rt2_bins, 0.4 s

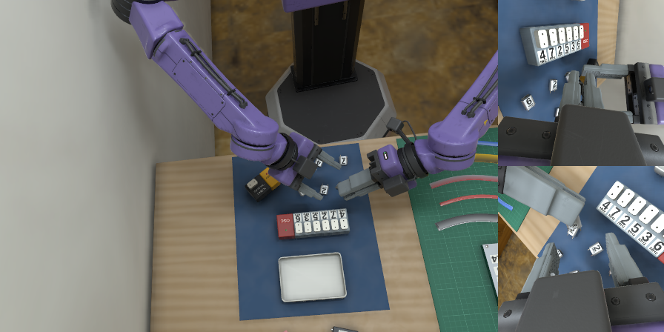R 573 -163 864, 19 58 -79, 68 -66 -32, 62. L 609 -125 875, 5 -86 -52, -27 -51 82, 8. Camera 887 -254 1680, -42 -6 -91, 14 98 -13

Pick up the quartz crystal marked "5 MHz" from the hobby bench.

0 122 114 126 115 141 71 86 130 147 141 127 106 106 255
